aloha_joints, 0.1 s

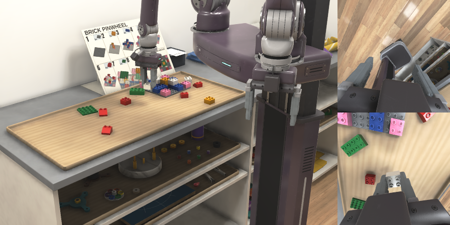R joints 69 27 62 83 6 8 63, 171 -474 96, 2 0 -100, -67 75 -1, 30. L joints 50 2 23 143 1 11 -5, 187 336 281, 1 1 -100, 71 -71 0, 94. Torso joints 830. Base. Camera 837 1161 742, -38 -83 -40, -91 42 -1
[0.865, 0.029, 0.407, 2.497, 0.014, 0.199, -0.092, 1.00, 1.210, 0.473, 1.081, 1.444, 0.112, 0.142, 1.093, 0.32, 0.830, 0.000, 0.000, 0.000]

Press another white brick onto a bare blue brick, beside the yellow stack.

[0.864, 0.029, 0.408, 2.497, 0.010, 0.197, -0.086, 1.00, 1.381, 0.555, 1.004, 1.363, 0.000, 0.213, 1.172, 0.22, 0.830, 0.000, 0.000, 0.000]
